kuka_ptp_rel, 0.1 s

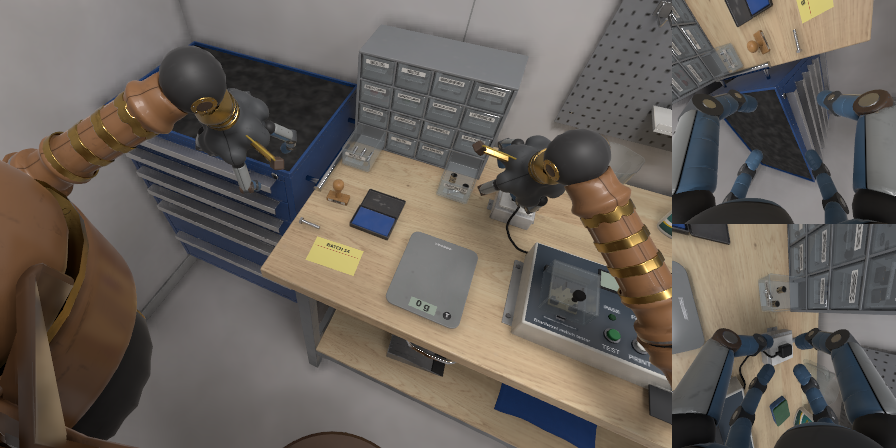R joints 35 47 -68 111 26 -90 96, 783 -68 1079, 61 14 -78, 59 -74 32, 49, tips 0 -34 179, 35 0 179, 0 35 179, -35 0 179. L joints 87 66 -80 141 53 -101 69, 554 435 1154, 48 17 -86, -75 -42 -50, 118, tips 0 74 179, 64 0 179, 0 -63 179, -63 0 179. Torso joints 431. Camera 103 34 1668, 54 26 -80, 43 -90 0

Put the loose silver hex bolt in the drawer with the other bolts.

R: PTP_REL {A1 0.02, A2 -0.04, A3 -0.04, A4 -0.02, A5 -0.05, A6 0.05, A7 -0.01}
R: GRIP(49.3)
L: PTP_REL {A1 -0.73, A2 -0.77, A3 -1.55, A4 0.06, A5 -1.68, A6 -0.06, A7 2.16}
L: GRIP(97.8)
L: SET_thumb({thumb_x 0.0, thumb_y -4.9, thumb_z 0.0})
L: SET_index({index_x -3.5, index_y 0.0, index_z 0.0})
L: SET_middle({middle_x 0.0, middle_y 3.6, middle_z 0.0})
L: SET_ring({ring_x 3.6, ring_y 0.0, ring_z 0.0})
